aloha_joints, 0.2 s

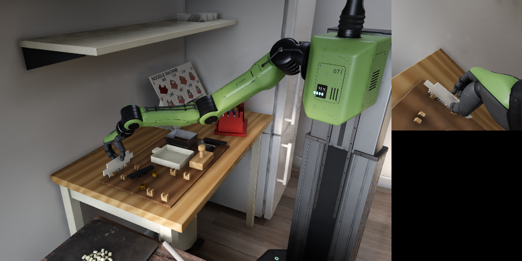R joints 29 42 64 -83 51, 498 -604 888, -17 -6 -98, 30 -95 1, 20, tips 15 29 124, 24 64 125, 7 65 125, -10 40 66. Torso joints 730. Base. Camera 997 350 1467, -63 -66 -41, -72 69 0
[0.508, 0.725, 1.109, -1.456, 0.892, 0.21, 0.015, 0.029, 0.124, 0.024, 0.064, 0.125, 0.007, 0.065, 0.125, -0.010, 0.040, 0.066, 0.730, 0.000, 0.000, 0.000]

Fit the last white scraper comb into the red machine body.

[0.505, 0.724, 1.106, -1.450, 0.894, 0.21, 0.015, 0.029, 0.124, 0.024, 0.064, 0.125, 0.007, 0.065, 0.125, -0.010, 0.040, 0.065, 0.730, 0.000, 0.000, 0.000]
